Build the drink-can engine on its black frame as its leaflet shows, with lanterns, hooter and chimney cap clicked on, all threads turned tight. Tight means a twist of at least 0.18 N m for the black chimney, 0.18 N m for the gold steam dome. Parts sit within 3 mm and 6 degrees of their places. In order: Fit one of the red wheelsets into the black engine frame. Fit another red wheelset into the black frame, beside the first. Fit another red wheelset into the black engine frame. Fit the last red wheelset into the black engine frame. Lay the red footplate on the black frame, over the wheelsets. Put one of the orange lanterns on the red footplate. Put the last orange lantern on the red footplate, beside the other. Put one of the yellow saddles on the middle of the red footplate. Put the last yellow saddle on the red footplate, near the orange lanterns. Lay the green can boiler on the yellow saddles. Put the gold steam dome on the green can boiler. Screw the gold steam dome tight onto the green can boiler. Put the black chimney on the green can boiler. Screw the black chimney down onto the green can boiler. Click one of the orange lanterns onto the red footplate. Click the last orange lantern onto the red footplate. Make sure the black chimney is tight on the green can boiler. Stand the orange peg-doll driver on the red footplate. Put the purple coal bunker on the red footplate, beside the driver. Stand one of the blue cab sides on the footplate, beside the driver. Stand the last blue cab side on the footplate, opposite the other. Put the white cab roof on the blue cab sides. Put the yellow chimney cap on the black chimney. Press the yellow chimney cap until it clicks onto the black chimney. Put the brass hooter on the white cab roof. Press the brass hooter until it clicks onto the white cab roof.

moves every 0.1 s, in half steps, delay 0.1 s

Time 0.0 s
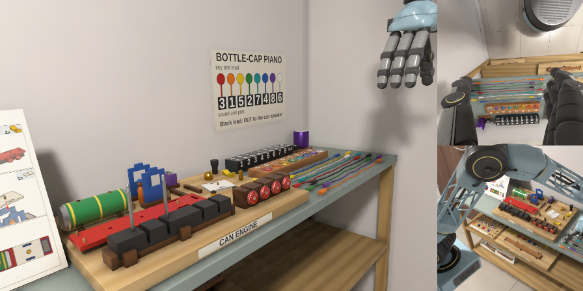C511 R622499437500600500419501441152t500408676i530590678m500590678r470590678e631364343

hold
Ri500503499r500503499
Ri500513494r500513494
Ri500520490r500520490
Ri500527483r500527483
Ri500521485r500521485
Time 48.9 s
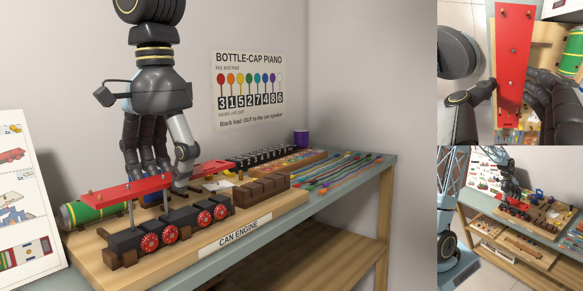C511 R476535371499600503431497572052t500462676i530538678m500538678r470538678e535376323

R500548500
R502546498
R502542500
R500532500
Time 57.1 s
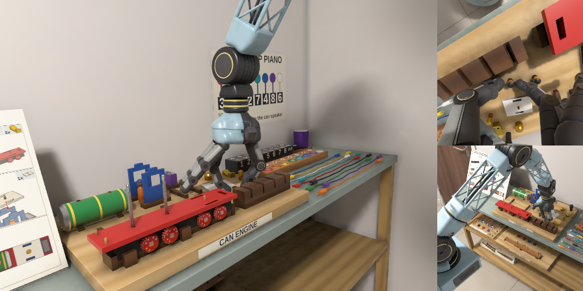C511 R508556420495600500403495476020t500477676i530625657m500520678r470621660e564398371

Rt500506500m500494500
Rt500506500m500494500
Rt500502500m500498500
Rt500509496i500497503m500484493r500502498
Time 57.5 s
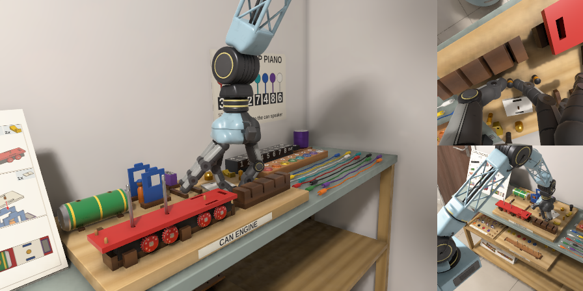C511 R508556420495600500403495476010t500482677i530625657m500516679r470621660e564398371

Rt500519490i500493506m500469483r500498501
Rt500527485i500493506m500459474r500495504
Rt500525487i500492506m500460476r500494505
R498490496t500525487i500492506r500495504
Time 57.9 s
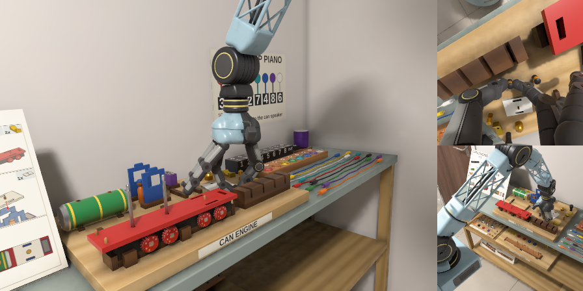C511 R508556420495600500403495476005t500485675i530619662m500514678r470614666e564398371

R495472492t500524488i500492506m500459476r500496503
R484458477i500492505
R472456458500502500500i500492505r500497502
R459454441500504500500i500492505
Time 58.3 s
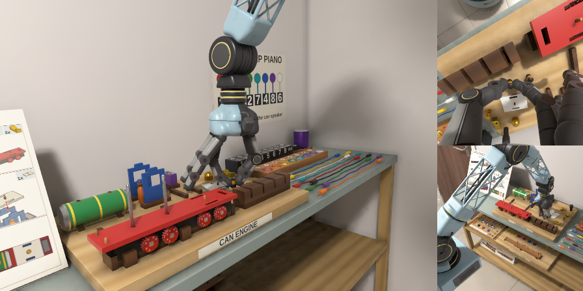C511 R505550417495600500403495477005t500485675i530608669m500513678r470610669e564394368

R452450430500506500500i500492505
R452448424500508500500
R451450422500510500500
R449452422498514500500
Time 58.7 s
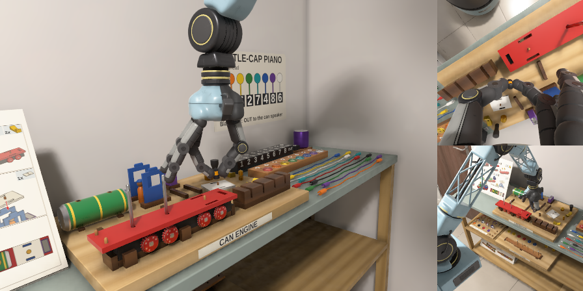C511 R496540402495600501402495482005t500485675i530600675m500513678r470608670e560384357

R449452420498516500500
R449456418498516500500
R449460418500516500500
R449466418500516500500
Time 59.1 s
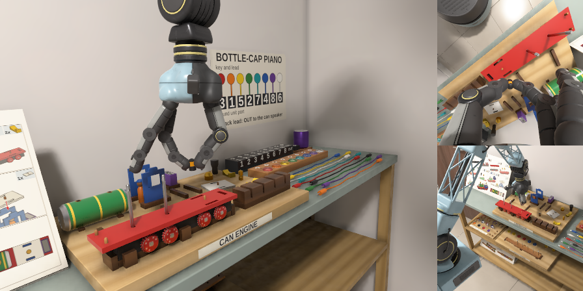C511 R485530384494600501400494493005t500485675i530599675m500513678r470608670e554376344

R447470416498516502500
R445478412498516502500
R443488414500516500500
R441504417500514500500
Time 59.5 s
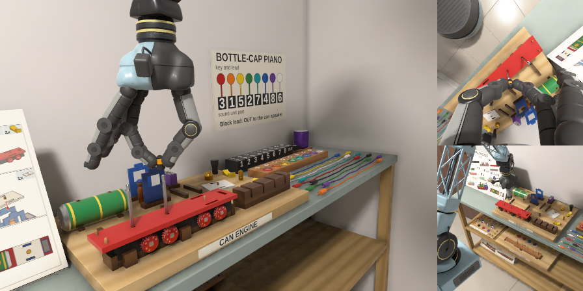C511 R473524366493600502400493506005t500485675i530599675m500513678r470608670e549371331

R441522419498512500500
R448542430498510500500
R455560445500506502500
R471566464500504502500
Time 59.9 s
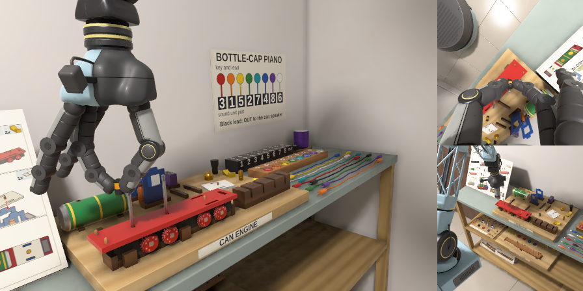C511 R461530350494600502401493515005t500485675i530599675m500513678r470608670e538373323

R485560483
R496540494
R500518498
hold
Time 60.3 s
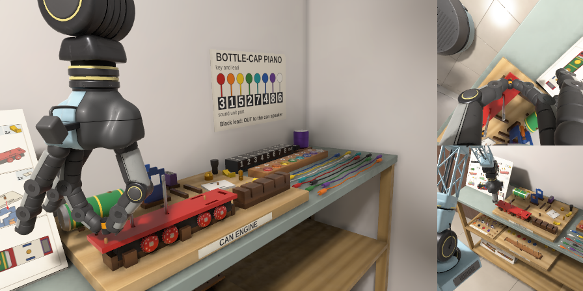C511 R458542346493600502401493516005t500485675i530599675m500513678r470608670e529380323

hold
hold
R496504502500500504500
R494506502498500506500
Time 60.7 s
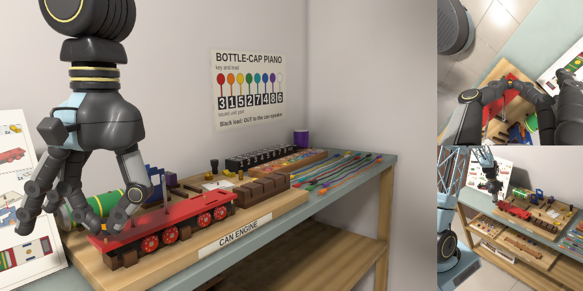C511 R458542346493600502402492516005t500485675i530599675m500513678r470608670e529380323

R498506502498500506500
R500502502
hold
hold
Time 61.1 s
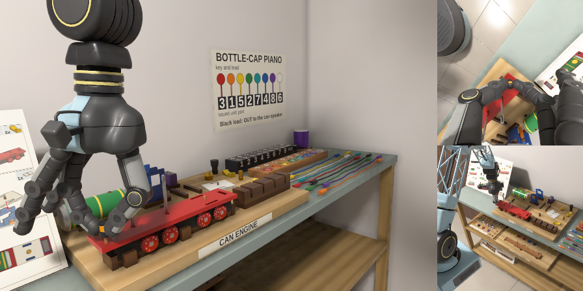C511 R457542347489599501402489516005t500485675i530599675m500513678r470608670e530381325

R502502500
R502504498m500459474r500499500
R502506498
R500508500r500498501
R500508500m500459475r500495503
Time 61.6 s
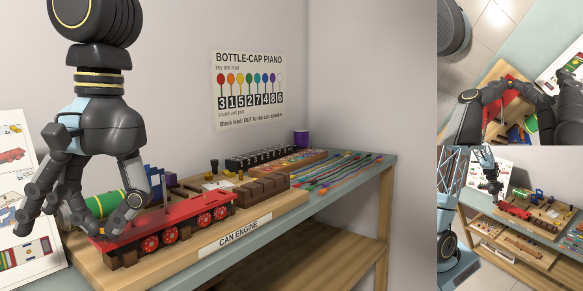C511 R458543346489599501402489516005t500485675i530599675m500513677r470606671e529381325

R500510500
hold
hold
hold
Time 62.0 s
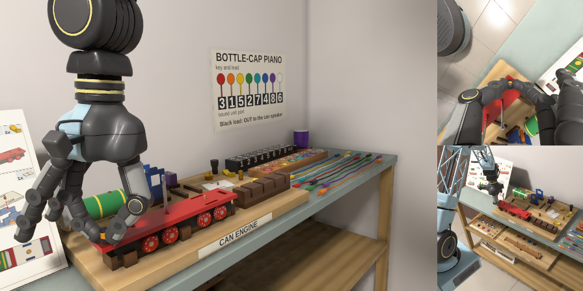C511 R458545346489599501402489516005t500485675i530599675m500513678r470602673e529382325

Rt500518492m500468483r500499500
Rt500506498m500488496
Rt500499500m500499500r500501500
Rm500501500
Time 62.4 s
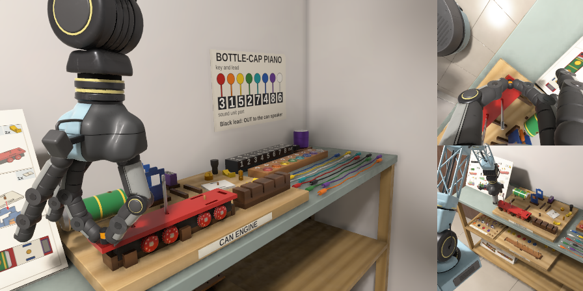C511 R458545346489599501402489516007t500484675i530599675m500514678r470601674e529382325

Rt500500499
Rt500500499m500500499
Rt500497500m500502499
Rt500492500i500508495m500507499r500507495
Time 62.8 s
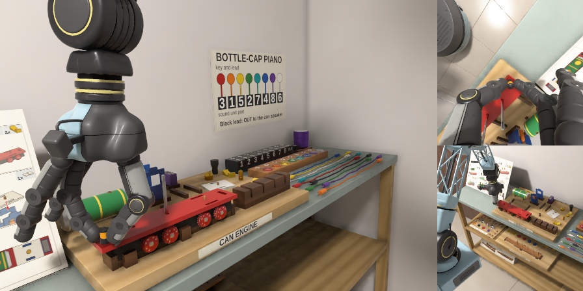C511 R458545346489599501402489516010t500483675i530599675m500516678r470603674e529382325

Rt500489501i500514491m500509500r500509494
Rt500493501i500519487m500506501r500516488
Rt500497501i500515489r500515489
Ri500511491r500512491
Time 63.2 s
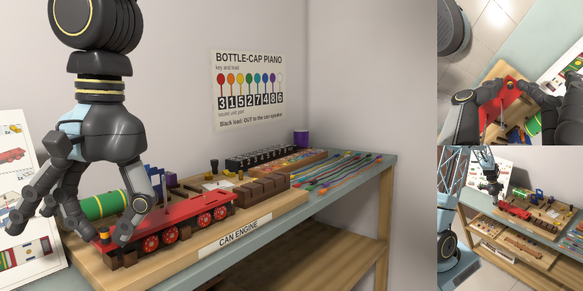C511 R458545346489599501402489516027t500474675i530615665m500524678r470615665e528382325

R500494500i500507494r500507494
R500470500
R500450500
R502460500
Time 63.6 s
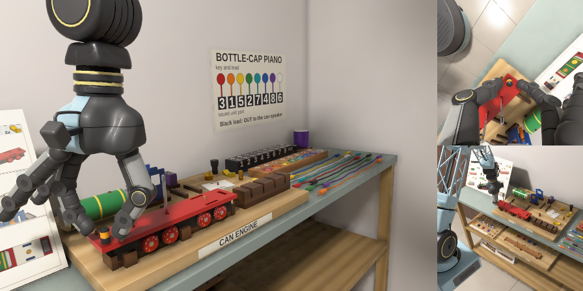C511 R457541346489599501402489516028t500474676i530624658m500524678r470624658e530381324

hold
R500500500
hold
hold
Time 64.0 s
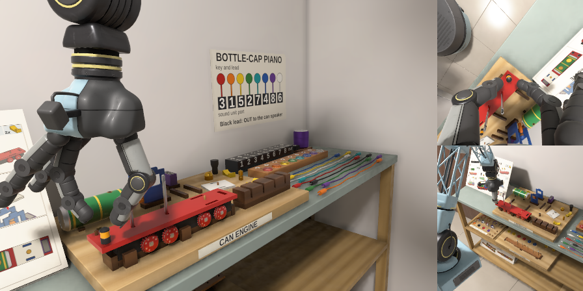C511 R458538346489599501402489516028t500474676i530624657m500524678r470624657e532378323

hold
R509468515500498500500t500501500m500498499
R523438532502494498500t500504499i500498502m500492498r500498502
R539432559502486498500t500501500i500501500m500498500r500501500
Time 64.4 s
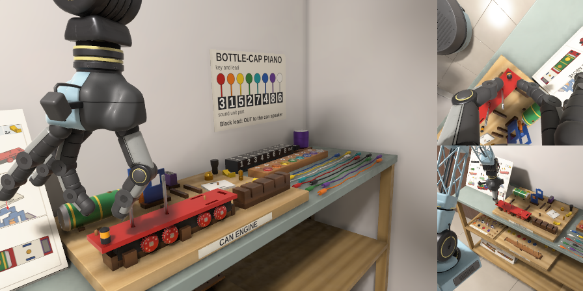C511 R459533348489599501402489514026t500474676i530624657m500523678r470624657e534376324

R551454580500478498500t500503499i500500501m500496499r500499500
R554478596500472498500t500500501i500501499m500502501r500501499
R554492602500468498500r500502498
R552506600502464496500
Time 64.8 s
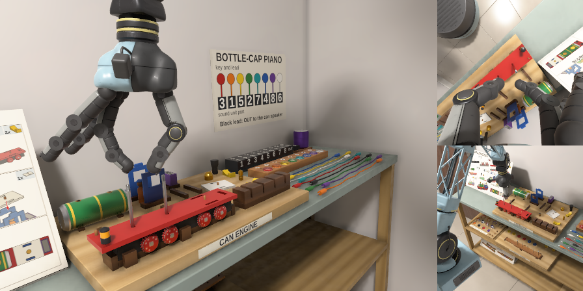C511 R469525366491600501400491497021t500476676i530624658m500520678r470622660e547372331

R548518600502462496500
R548530598500462496500
R548536598500462498500
R548544594502464498500
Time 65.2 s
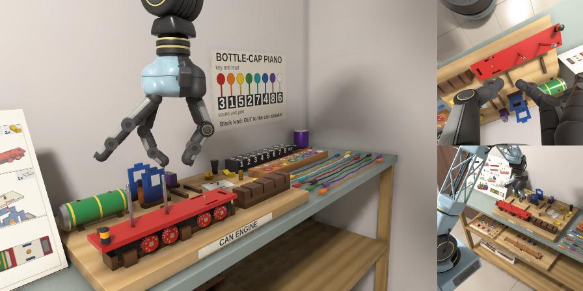C511 R480529387494600499405494469023t500475676i530625657m500521678r470623659e555377346

R546548591502466498500
R543552587502470498500
R543556583502476500500
R535556565500484500500
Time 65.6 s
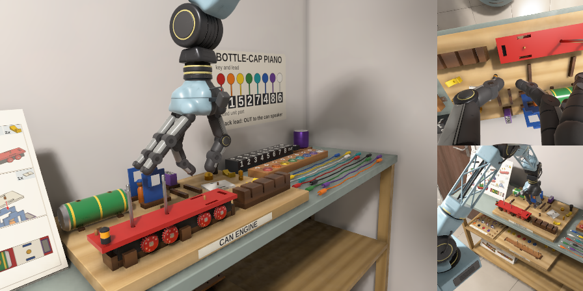C511 R489540406496600498416495446023t500475676i530625657m500521678r470623659e560388361

R526550544500490500500
R512530521
hold
hold
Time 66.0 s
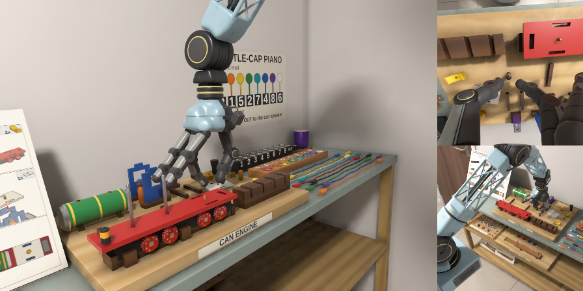C511 R494548415496600497419495441023t500475676i530625657m500521678r470623659e563397370

hold
R504514500
R506526500502500500500
R504530500
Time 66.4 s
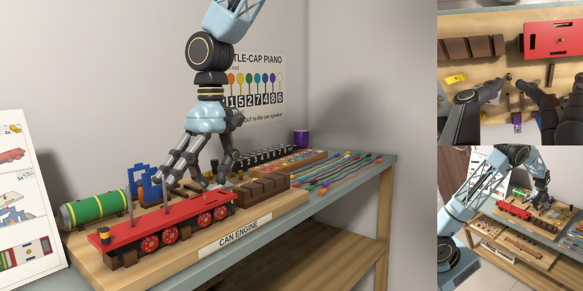C511 R494550414496600498419495441023t500475676i530625657m500521678r470623659e563397370

R502526500
R500522500
R500516500
R500508500
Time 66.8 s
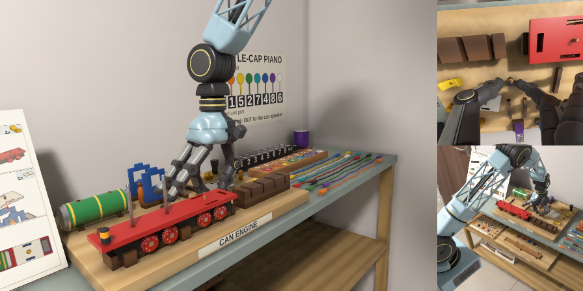C511 R495556415496600498419496441023t500475676i530625657m500521678r470623659e561400371

hold
hold
Rt500503500m500498500r500502498
Rt500506500m500495500
Rt500506500m500495500
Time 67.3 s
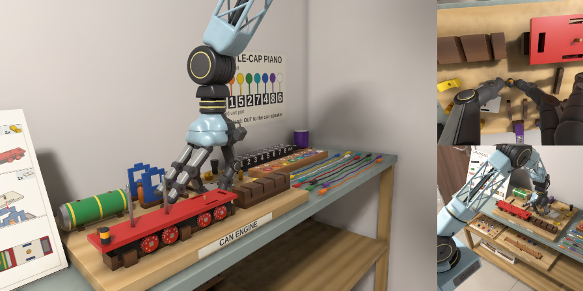C511 R495556415496600498419496441021t500477676i530625657m500521678r470623659e561401372

Rt500506500m500495500
Rt500506500m500495500
Rt500503500m500498500
Rt500510495i500497503m500484493r500501499
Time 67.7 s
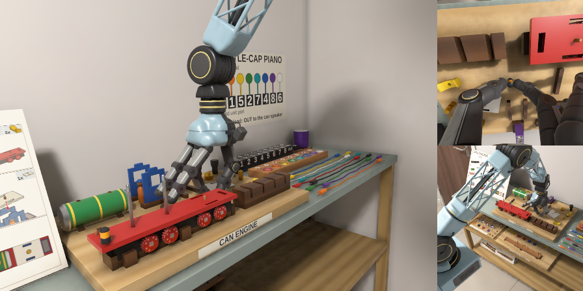C511 R495556415496600498419496441011t500483677i530625657m500517679r470622659e561401372

Rt500520490i500493506m500469483r500497502
R498498498t500527485i500493506m500459475r500494505
R494484495i500492506r500493506
R487468485i500492506r500494504
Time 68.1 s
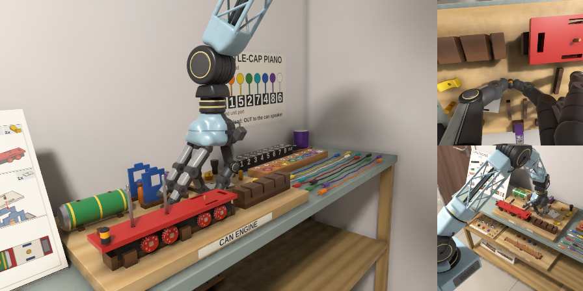C511 R494556414496600498419496441006t500485675i530618662m500515677r470615665e561401372

R471460462500504500500t500524488i500492506r500495503
R455464441500508500500i500492505r500495503
R442464428500512500500i500492505r500493504
R439460421500516500500i500492505r500492504
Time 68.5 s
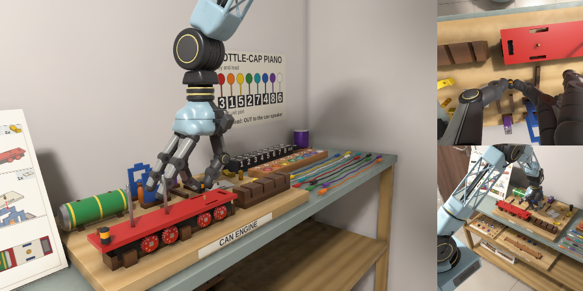C511 R487548405496600499417496444005t500486674i530608670m500515677r470608670e558395366

R439458417500520500500i500492504r500493504
R439458415500522500500r500494503
R441460415498522500500i500496502r500494503
R441458415498524500500i500495502r500496502
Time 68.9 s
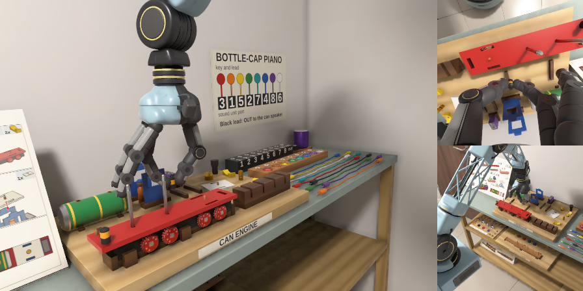C511 R474539387495600500409495458006t500486674i530599674m500515677r470599674e549387353

R443458414500526500500r500496501
R443458414500528500500
R445460416498532502500
R449464422498534502500
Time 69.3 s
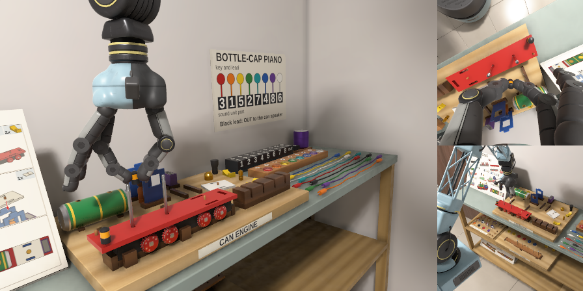C511 R462530369494600501403495477006t500486674i530595676m500515677r470594676e542380339

R461478437500534502500
R470500450500532502500
R479534466498520500500
R486562477
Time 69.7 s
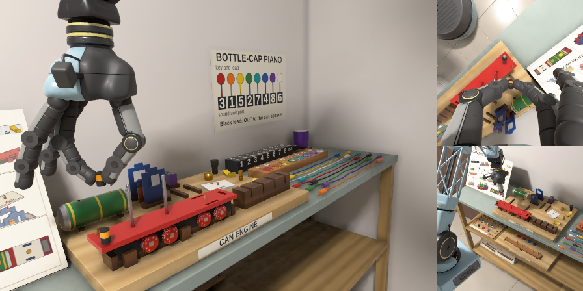C511 R454528356493600502400493501005t500486674i530595676m500515677r470594676e536377327

R491570487500500500500
R495558492
R500532496
hold
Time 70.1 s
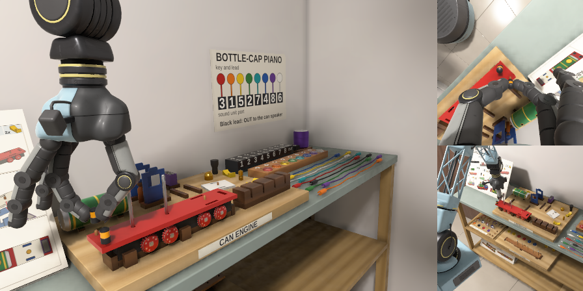C511 R452541353494600501400493502005t500486674i530595676m500515677r470594676e528384328

R502500500
hold
R500500500
R498504500498502502500
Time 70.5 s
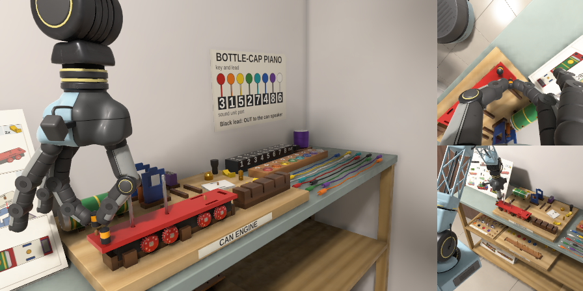C511 R452541353493600501400493502005t500486674i530595676m500515677r470594676e528385328

R498508500498502504500
R500506500
hold
hold
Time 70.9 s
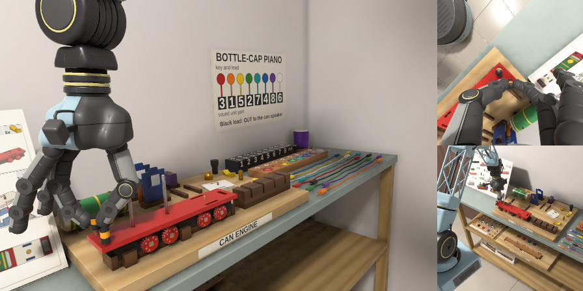C511 R452542353492600501400492503005t500486674i530595676m500515677r470594676e528385329

R500500500m500459475
hold
R500502500
R500504500
R500506500
R500506500
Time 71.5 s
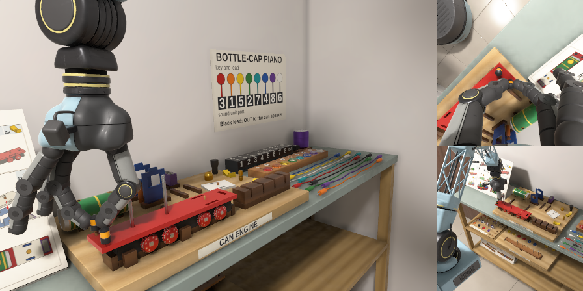C511 R452543353491600501400491503005t500486675i530595676m500515677r470594676e528386329

R500506500
R500508500
hold
hold
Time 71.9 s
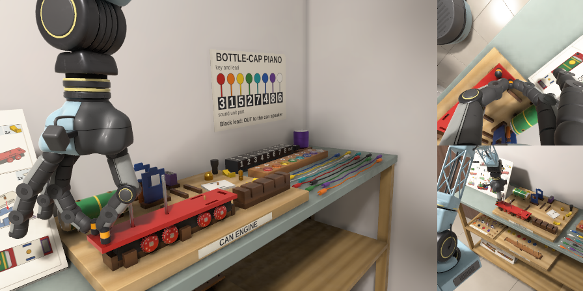C511 R452544353491600501400491503005t500486675i530595676m500515677r470594676e527386330

hold
hold
Rt500512495m500478490
Rt500499500m500499500
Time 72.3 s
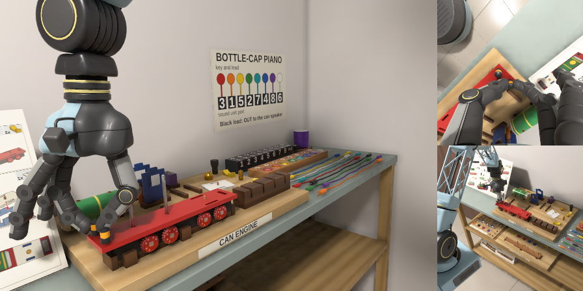C511 R452545353491600501400491503005t500486674i530595676m500515677r470594676e527387330

Rm500501500
R500502502
Rt500500499
Rt500499500i500502499m500500499r500502499
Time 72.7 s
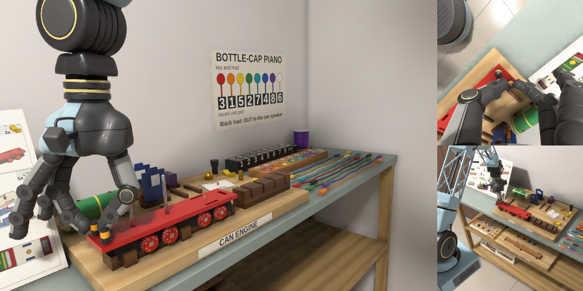C511 R452545353491600501400491503010t500484675i530595676m500517678r470594676e527387330

Rt500496500m500503500
Rt500496500m500503500
Ri500503499r500503499
Rt500497500i500514492r500515492
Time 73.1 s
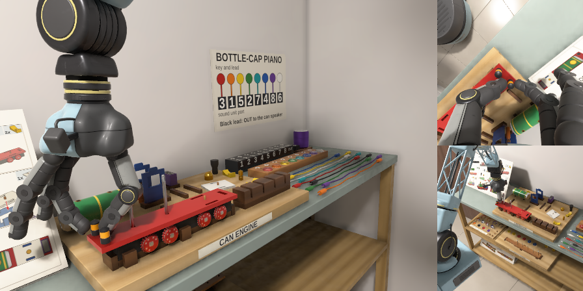C511 R452545353491600501400491503015t500481675i530596675m500519678r470596675e527387330

R500484498t500498501i500520488r500520489
R500456498t500498501i500519488r500519488
R502450500i500515490r500513490
R502472500i500509493r500509493
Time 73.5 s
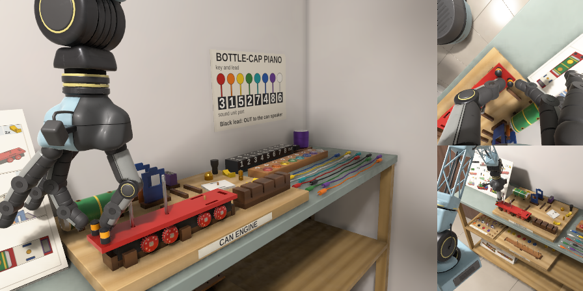C511 R451541353491600501400491503019t500478675i530615665m500520678r470615665e529384329

Rr500506495
Ri500502498
hold
R504478500500502500500t500496500i500502498m500504500r500503497
